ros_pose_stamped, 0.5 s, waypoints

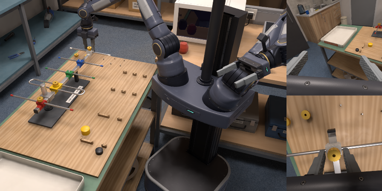R 194 -664 148, -1 0 -100, -37 93 0, 37. L 294 255 422, 84 -44 -31, -52 -81 -27, 110. Base. Camera 1077 577 972, -58 -53 -62, -68 73 1
right_pose: {position: {x: 0.1944, y: -0.6644, z: 0.1483}, orientation: {x: 0.187, y: -0.982, z: -0.001, w: 0.002}}
right_gripper: {position: 0.0370}
left_pose: {position: {x: 0.2940, y: 0.2547, z: 0.4216}, orientation: {x: 0.751, y: -0.302, z: 0.585, w: 0.058}}
left_gripper: {position: 0.1100}
base: {forward: 0.0000, left: 0.0000, turn_left: 0.000}

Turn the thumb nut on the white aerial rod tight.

right_pose: {position: {x: 0.1944, y: -0.6648, z: 0.1485}, orientation: {x: 0.679, y: -0.735, z: -0.001, w: 0.002}}
left_pose: {position: {x: 0.2940, y: 0.2547, z: 0.4218}, orientation: {x: 0.751, y: -0.302, z: 0.585, w: 0.058}}
